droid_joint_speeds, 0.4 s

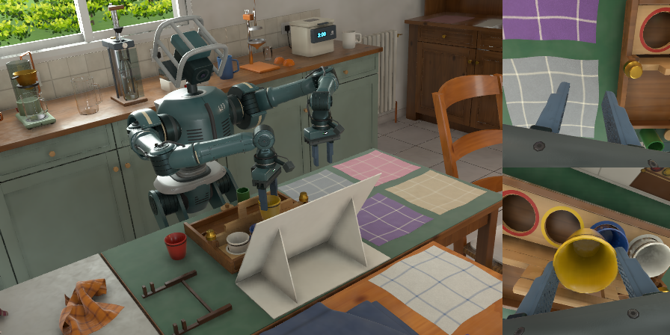R joints 93 13 -82 69 -90 100 27, 535 -42 159, 0 0 -100, 50 -87 0, 64. L joints 114 45 -105 96 -73 91 -146, 477 226 190, 0 0 -100, -25 -97 0, 39. Torso joints 301. Base. Camera 1704 -822 901, -78 48 -41, 56 82 -9

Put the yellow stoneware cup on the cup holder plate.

[-0.09, -0.24, -0.07, -0.18, -0.07, -0.12, 0.05, 0.45, 0.00, 0.00, 0.00, 0.00, 0.00, 0.00, 0.00, 0.64, 0.000, 0.000, 0.000, 0.000]
